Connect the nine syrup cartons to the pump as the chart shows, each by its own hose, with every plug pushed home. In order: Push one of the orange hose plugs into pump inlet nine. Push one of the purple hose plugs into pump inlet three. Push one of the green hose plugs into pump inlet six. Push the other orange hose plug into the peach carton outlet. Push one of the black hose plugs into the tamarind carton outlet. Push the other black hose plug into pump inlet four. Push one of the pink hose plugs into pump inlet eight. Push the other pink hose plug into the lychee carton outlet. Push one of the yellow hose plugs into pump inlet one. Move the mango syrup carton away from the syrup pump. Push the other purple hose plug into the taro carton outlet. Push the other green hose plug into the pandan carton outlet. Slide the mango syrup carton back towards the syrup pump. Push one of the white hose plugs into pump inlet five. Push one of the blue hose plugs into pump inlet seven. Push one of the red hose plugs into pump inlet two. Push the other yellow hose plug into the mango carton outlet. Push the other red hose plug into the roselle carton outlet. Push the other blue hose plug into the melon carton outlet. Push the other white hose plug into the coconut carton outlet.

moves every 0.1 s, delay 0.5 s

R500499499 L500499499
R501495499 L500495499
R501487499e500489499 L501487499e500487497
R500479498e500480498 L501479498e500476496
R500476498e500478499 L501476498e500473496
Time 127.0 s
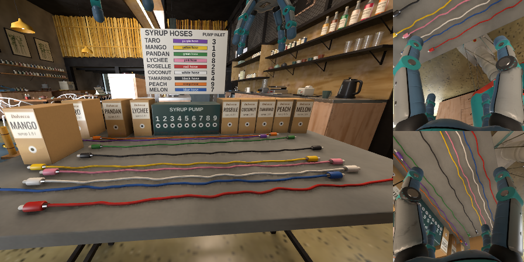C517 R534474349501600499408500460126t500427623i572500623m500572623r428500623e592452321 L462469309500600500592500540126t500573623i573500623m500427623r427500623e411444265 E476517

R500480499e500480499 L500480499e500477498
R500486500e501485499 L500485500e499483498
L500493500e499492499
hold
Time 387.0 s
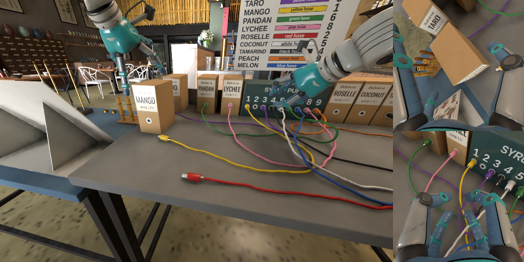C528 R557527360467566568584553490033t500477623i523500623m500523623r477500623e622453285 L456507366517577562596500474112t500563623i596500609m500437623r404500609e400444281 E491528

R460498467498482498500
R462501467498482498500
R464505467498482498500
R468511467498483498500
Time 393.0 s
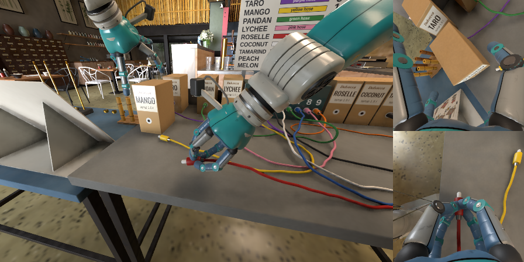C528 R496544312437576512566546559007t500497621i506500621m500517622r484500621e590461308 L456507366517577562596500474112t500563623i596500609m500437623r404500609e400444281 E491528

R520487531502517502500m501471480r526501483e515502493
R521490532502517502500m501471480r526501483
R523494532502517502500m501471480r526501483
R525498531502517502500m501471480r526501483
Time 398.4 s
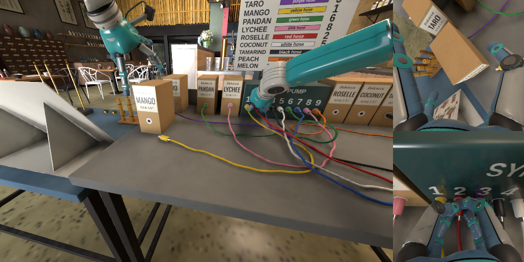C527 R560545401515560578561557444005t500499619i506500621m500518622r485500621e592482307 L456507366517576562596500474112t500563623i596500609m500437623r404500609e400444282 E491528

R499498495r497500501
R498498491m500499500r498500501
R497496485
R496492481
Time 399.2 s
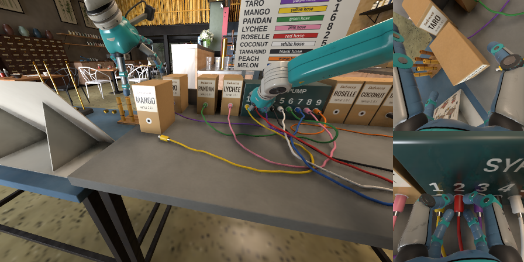C528 R559544397516560579561557445026t500481623i519500623m500520624r480500624e594481306 L456507366517577562596500474112t500563623i596500609m500437623r404500609e400444281 E491528

hold
hold
hold
hold
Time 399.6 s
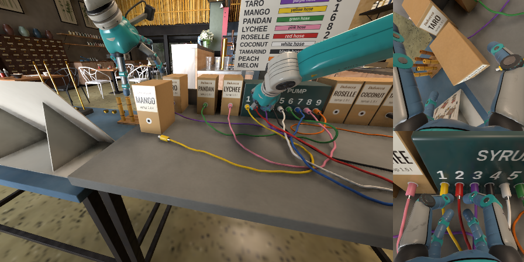C528 R558539389516560579561557445026t500481623i519500623m500520624r480500623e599478304 L456507366517577562596500474112t500563623i596500609m500437623r404500609e400444281 E491528

R490494494499495500500t500496500i505500500m500503499r496500500 L499498499t500492500m500509500
R479491488498490500500e500490501 L497497499t500488500m500512500
R470491483498486500500m500503500 L495496498m500512500
R464494480497483499500 L494496497t500493500m500512500
R461496479497482499500 L494497498t500496500m500512500
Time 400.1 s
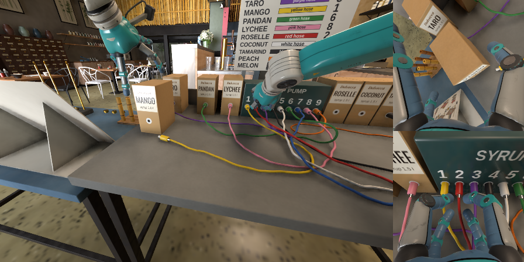C528 R558539389516560579561557445026t500481623i519500623m500520624r481500623e600477304 L456507366517577562596500474112t500563623i596500609m500437623r404500609e400444281 E491528

R460497479497481500500 L494497498t500496500m500512500
R459498478497481500500e494494503 L493496498t500494500m500512500
R460498478497481500500e490493505 L492496498t500492500m500512500
R460498479497482499500e489494505 L492496497t500491500m500512500
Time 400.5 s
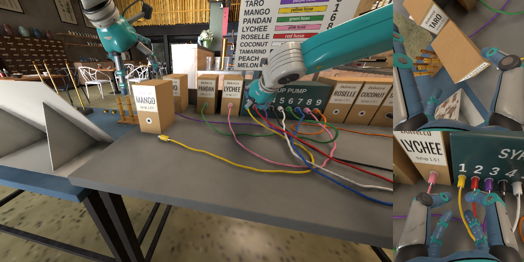C528 R545536382500563578571555456032t500477623i523500623m500523623r477500623e600473304 L454506366517577562597500474086t500551623i596500609m500451623r404500609e399443281 E491528

R460498479497482499500e488494505 L491496497t500488500m500512500
R460498479497481499500e485494506 L491495498t500488500m500505500
R461499479497481498500e481493507 L491496497t500488500m500505500
R460499479497482498500e479492507 L491496498t500497499m500506498
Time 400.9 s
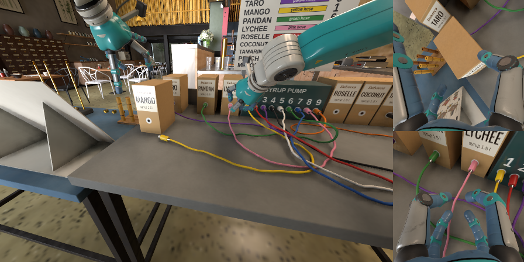C528 R527535373479566572581553475032t500477623i524500623m500523623r477500623e598471305 L451505366517576562596500474065t500544623i596500609m500465623r404500609e396443279 E491528

R460498479497482498500 L492495498t500488495i498500502m500522491r502500502
R461500479497481498500 L493496497t500497499i500500499m500503499r500500499
R462502480498481498500 L493496498t500488496i499500501m500513494r501500501
R465509482498482498500 L494497498t500503502i501500499m500490504r499500499
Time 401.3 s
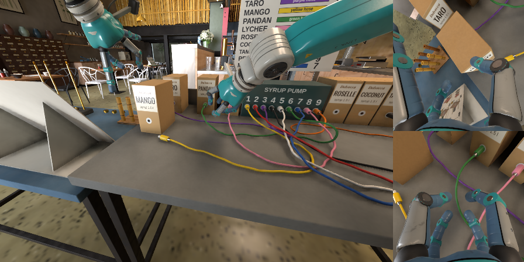C528 R511536365464569562586551494032t500477623i524500623m500523623r477500623e593469307 L447504365517577562596500474043t500531623i596500609m500474623r404500609e394442278 E491528

R470516484498482498500e468495504 L495497498t500499501m500500501e498499499
R477519488498484498500e470496503 L495497498t500504503m500489504e499498499
R484517492499488498500e476500502 L496497499i502500498r498500498e498499498
R492511495e485502501 L498497499
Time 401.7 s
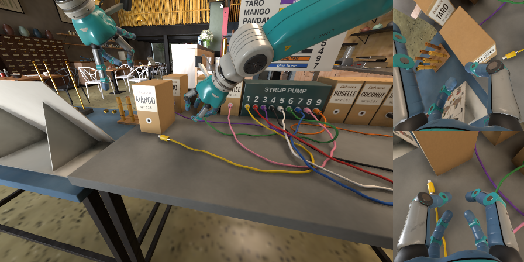C528 R493536356451573547586548516032t500477623i524500623m500523623r477500623e583466310 L444503364517576562596500474023t500523621i595500610m500486620r405500610e391442276 E491528

R498503498500498500500e496501500 Lm500497501
Li503500497r497500497
hold
L500499499
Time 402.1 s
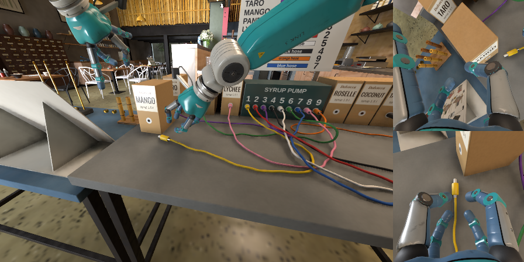C528 R481544350443576531581546536032t500477623i524500623m500523623r477500623e570464312 L441502364517577562597500474027t500522622i594500610m500481622r406500610e390441275 E491528

hold
hold
L500499498
hold
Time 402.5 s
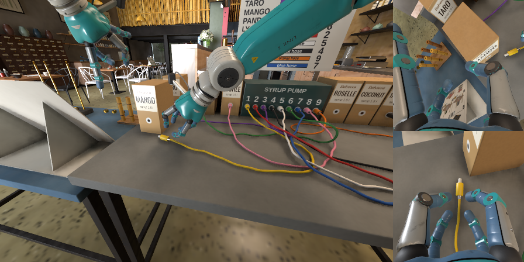C528 R480546349442576529580546539032t500477623i524500623m500523623r477500623e567464312 L441502364517577562596500474033t500523623i594500610m500477623r406500610e389441275 E491528

L500499499
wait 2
R492503504500501500500
R484508508
R480511509500501500500
R482511509500502500500
R489511506
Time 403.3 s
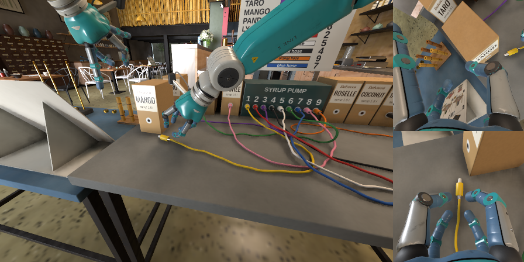C528 R480546349442576529580546539032t500477623i524500623m500523623r477500623e567464312 L441502364517577562597500474033t500523623i594500610m500477623r406500610e389441275 E491528

R495510502
R498510500
R500509500
hold
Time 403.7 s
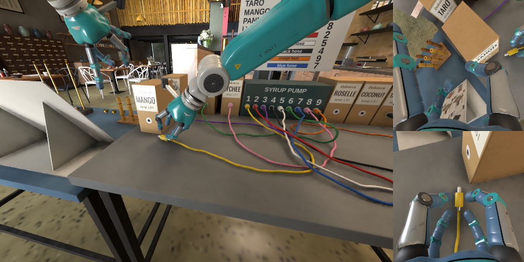C528 R473550353443577530581546537032t500477623i524500623m500523623r477500623e560468312 L441502364517577562597500474033t500523623i594500610m500477623r406500610e389441275 E491528

R500500499
R500500499
Rm500501500r499500501
Rt500504500i496500500m500497500r503500501
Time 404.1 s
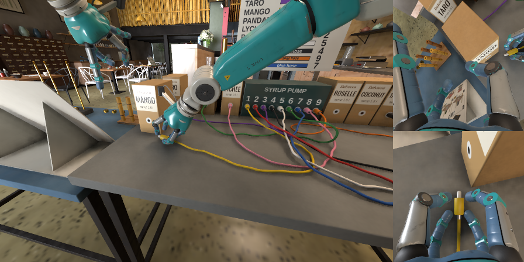C528 R471556354443577530581546536032t500477623i524500623m500523623r477500623e555474312 L441502364517577562596500474033t500523623i594500610m500477623r406500610e389441275 E491528

Rt500505500m500496500r504500500
Rt500505500i495500500r505500500
Rt500505500i495500500m500501500r501500500
Rt500505500i495500500m500501500r499500500
Rt500505500i495500500r499500500
Rt500505500i495500500
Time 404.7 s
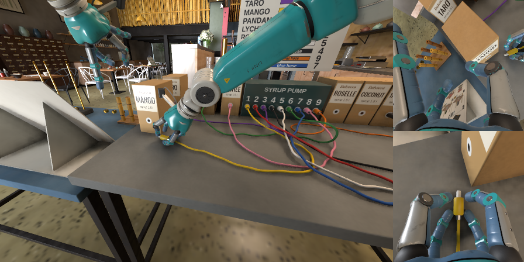C528 R471556354443577530581546536027t500480623i521500623m500520623r480500623e555474312 L441502364517577562597500474033t500523623i594500610m500477623r406500610e389441275 E491528

Rt500505500i495500500
Rt500505500i495500500
Rt500505500i495500500
R500498499t500501500i494500500
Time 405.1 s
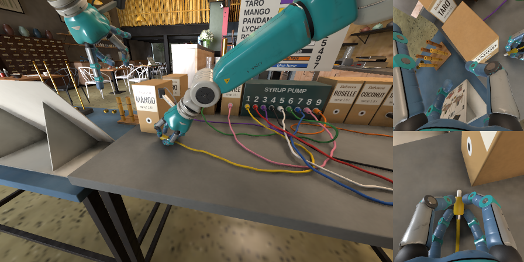C528 R471556354443577530581546536021t500486623i516500623m500520623r480500623e555474312 L441502364517577562597500474033t500523623i594500610m500477623r406500610e389441275 E491528

R500495499t500502499i498500499m500499500r501500500
R500491500t500507496i491500494m500490496r509500496
R500485500r510500496
R500479499t500507497i491500495m500490496r511500496
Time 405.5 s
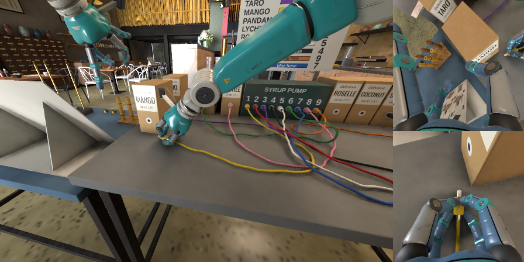C528 R471556354443577530581546536016t500491624i511500623m500520623r480500623e555474312 L441502364517577562596500474033t500523623i594500610m500477623r406500610e389441275 E491528

R500474499t500507496i491500495m500490496r511500495
R500473499t500507496i490500494m500489495r512500495
R500482499t500508495i488500493m500487494r513500494e500486500
Rt500509495i487500493m500486494r514500494e499493499
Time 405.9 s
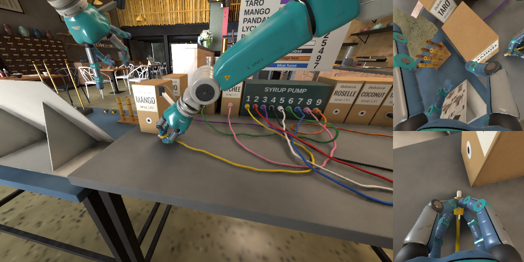C528 R471554354443577530581546536012t500494622i507500622m500519622r481500623e555473312 L441502364517577562596500474033t500523623i594500610m500477623r406500610e389441275 E491528

Ri486500492m500485493r515500493
Rt500510494i485500491m500484492r516500492
Rt500511493i484500489m500483491r517500491
Rt500512492i483500488m500482490r518500490
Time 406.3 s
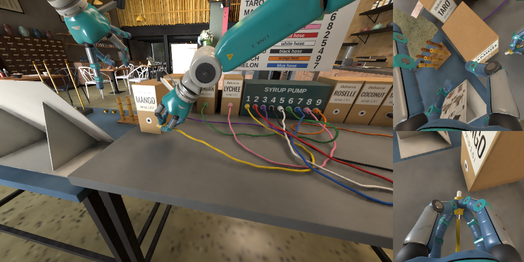C528 R471544354443576530581546536010t500495622i507500622m500518622r483500622e557466312 L441502364517577562596500474033t500523623i594500610m500477623r406500610e389441275 E491528

R500498499i482500488m500481490r519500489
Rt500513491i481500487m500480489r520500488
Ri480500486m500479488r521500488
Rt500514490i479500485m500478487r522500487
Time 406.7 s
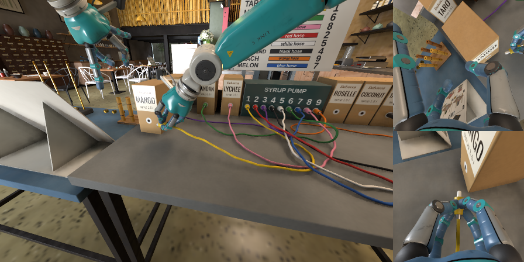C528 R471544354443577530581546536009t500495622i506500622m500518622r483500622e557465312 L441502364517577562597500474033t500523623i594500610m500477623r406500610e389441275 E491528

Rt500515490i478500484m500477486r523500486
Rt500515489i477500482m500476485r524500485
Rt500516488i476500481m500475484r525500484
Rt500517488i475500480m500474484r526500483
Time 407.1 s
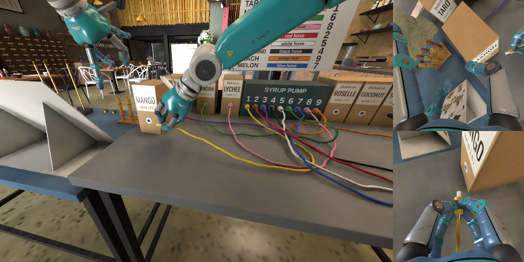C528 R471544354443577530581546536008t500496621i506500621m500517622r483500622e557465312 L441502364517577562597500474033t500523623i594500610m500477623r406500610e389441275 E491528

Rt500517487i474500479m500473482r527500482
Rt500518487i473500478m500472482r528500481
Rm500472481
hold
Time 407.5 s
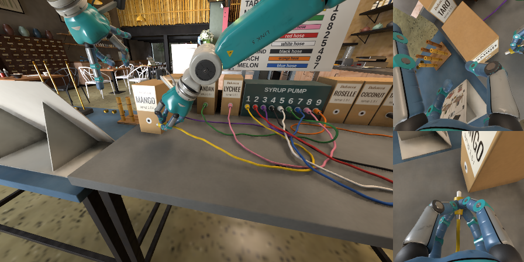C528 R471544354443577530581546536007t500496621i506500621m500517622r483500622e557465312 L441502364517577562596500474033t500523623i594500610m500477623r406500610e389441275 E491528

Lt500506502i500500499m500494502r500500499
Lt500521505i493500506m500479505r507500506
Lt500535503i485500510m500462503r515500510
Lt500540498i482500510m500458498r518500510
Li486500507m500470495r514500507
Lt500516496i494500502r506500502
Lt500506498i500500499r500500499
Li502500498m500497499r498500498
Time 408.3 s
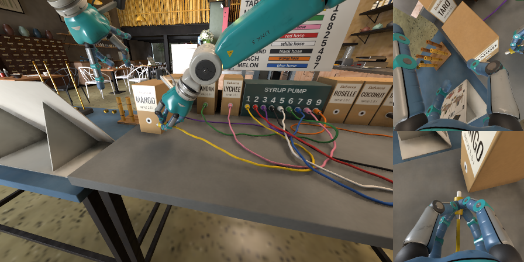C528 R471544354443577530581546536006t500497621i506500621m500517622r484500622e557465312 L441502364517577562596500474059t500537627i589500614m500465627r411500614e389441275 E491528

Lt500497499i500500497m500503499r500500497
R498495496499504501500 L502495497500500498500t500488500i492500497m500512500r508500497
R496492492498509503500r528501481 L504491494499500496500t500488500
R494489489498513505500m501472481r528501481 L505486491499500493500t500489500i494500498m500511500r506500498
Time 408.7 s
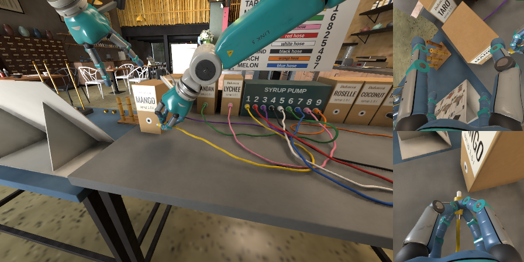C528 R471544354443577530581546536006t500497621i506500621m500517622r484500622e557465312 L441502364517577562597500474126t500572624i570500626m500429624r430500626e389441275 E491528

R494487488498515506500m501472481r528501481 L507485490499499492500t500493500i492500499m500511500r508500499
R493486489497516506500m501472481r528501481 L511488495499499490500t500495500i490500500m500511500r510500500
R493485489497517507500m501472481r528501481 L515492500499499489500t500495500i489500500m500511500r511500500
R493485489497517507500m501472481r528501481 L513497508499499489500t500494500i489500500m500511500r511500500
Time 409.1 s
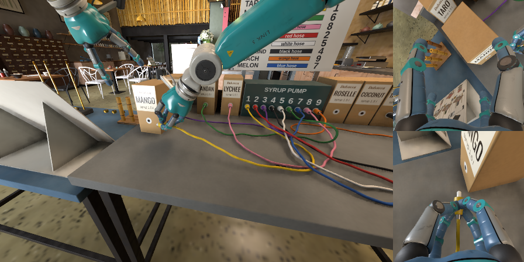C528 R470543353443576532582547532006t500497621i506500621m500517622r484500622e556463312 L441501363519576562596498474115t500565624i563500625m500436624r437500625e388441274 E491528

R493486488497516506500t500517487m501472481r528501481 L512499515499499489500t500493500i489500500m500511500r511500500
R492487487497516506500m501472481r528501481e492506500 L510503518499499490500t500492500i489500500m500512500r511500500
R491487488497517507500m501472481r528501481e491503499 L509507517499499490500t500492500i488500500m500512500r512500500
R490489488498517507500m501472481r528501481e489508499 L509510516499499489500t500492500i488500500m500512500r512500500
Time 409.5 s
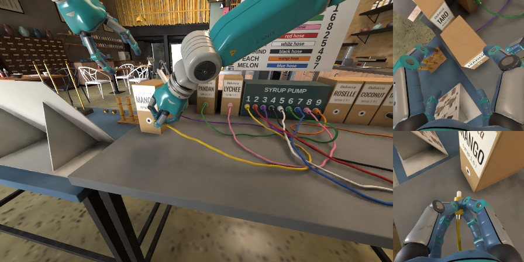C528 R468539349445573540583554515006t500497621i506500621m500517622r484500622e559465312 L445497361527575561596487475095t500556624i555500624m500447623r445500624e386440273 E491528

R489492487499516507500m501472481r528501481e485510498 L508509516500499489500t500489500i487500500m500513500r513500500
R489499487499516507500t500519485i471500475m501470479r530501479 L507515515499499489500t500488500i487500500m500513500r513500500
R486497491500516507500t500517487i473500478m501472481r528501481 L508510516500499489500t500487499m500506499
R486502495500517506500i473500477m501472481r528501481 L507513513499499491500t500487499i493500499m500505499r507500499
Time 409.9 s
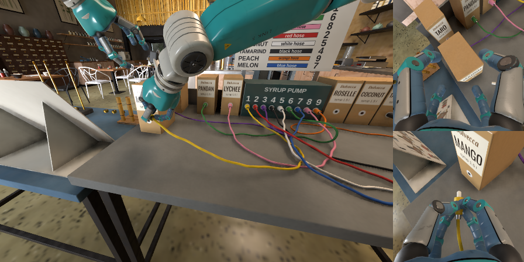C528 R464531344450570552577563489006t500497621i506500621m500517622r484500622e558468312 L451497367538570560592469477071t500546624i540500624m500462624r460500624e389448277 E491528

R487503503501517507500m501471481r528501481 L505509512500499492500t500496499i494500498m500506498r506500498
R489507507502517507500m501471481r528501481 L504509509500499493500t500488495i480500490m500520491r520500490
R492511508502517507500m501471481r528501481 L504509506500499495500t500496500i499500500m500501500r501500500
R493514508502517507500m501471481r528501481e475509490 L503508503t500498501
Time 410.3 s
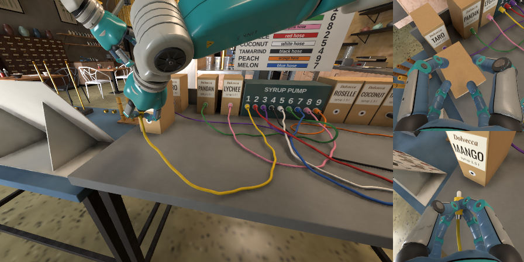C528 R459530340457565562564571470006t500497621i506500621m500517622r484500622e550475311 L455503375549564559586453479043t500533624i526500624m500476624r474500624e392460282 E491528

R494515509503517506500m501471481r528501481e470500488 L501507501500500499500t500500502m500491504
R495515511503515505500m501471481r528501481e472501487 L500507500t500492497i488500495m500511495r512500495
R497516514502512505500t500518485i471500475m501470478r530501479e477504488 L500507500t500499501i502500501m500498501r498500501
R500516518501508503500t500517487i473500478m501471481r528501481e482502490 L501508499
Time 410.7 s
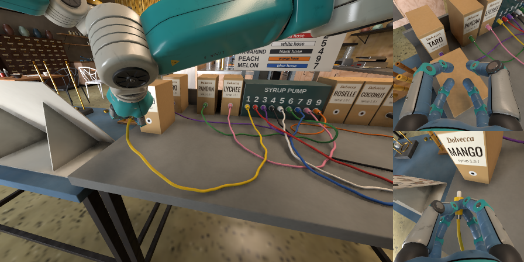C528 R454533342468560573547577457006t500497621i506500621m500517622r484500622e540483307 L457508380555558560580443481018t500521621i512500619m500489619r488500619e395468284 E491528

R503515519i473500477m501471480r528501481e489499494 L501508499
R503509512t500518486i471500475m501470478r530501479e495497497
R502502504500500501500t500516487i473500477m501471480r528501481 L500504499i501500500m500496501r496500501
Rm501471480r528501481 Lr495500501
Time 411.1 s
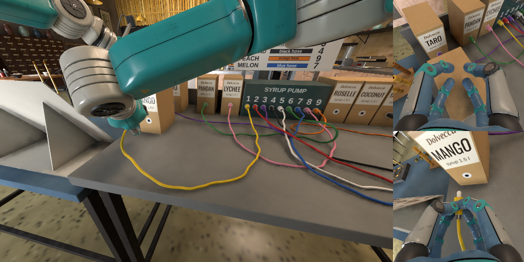C528 R452540347481555581529582451006t500497621i506500621m500517622r484500622e528484302 L458512381556557560579442481016t500516621i513500621m500487620r487500621e396471284 E491528

Rm501471480r528501481 Lm500495502
Rm501471480r528501481 Lm500494502r494500502
Rm501471480r528501481 Lr493500502
Rm501471480r528502481 Lm500493502
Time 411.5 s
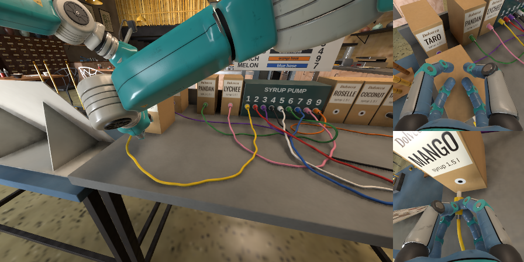C528 R453545353484554583525583450006t500498620i506500621m500517622r484500622e525483301 L458513381556557560579442481023t500519623i520500623m500483622r483500622e396472285 E491528

R500498501m501471480r528502481 Lr492500503
Rm502471480r528502481 Lm500492502r491500503
Rm502471480r528502481
Rm502471480r528502481 Lm500492502r491500502
Rm502471480r528502481 Lm500492502r491500502
R500499502m502471480r528502481 Lm500492502r490500502
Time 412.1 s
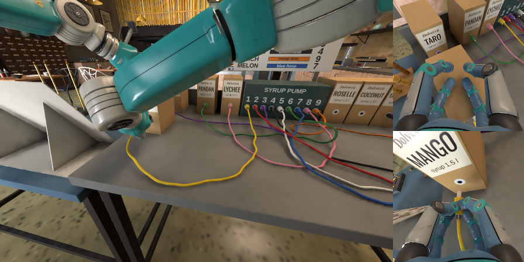C528 R453546354484554583524583450006t500498620i506500621m500517622r484500622e525483301 L458513381556557560579442481023t500520623i520500623m500483622r483500622e396472285 E491528

R501499508498501500500m502471480r528502481 Lm500491502
R502499511497502501500m502471480r528502481 Lr490500503
R502498510m502471480r528502481
R502499508499500500500m502471480r528502481 Lr490500503
R502498507m502471480r528502481 Lm500492502
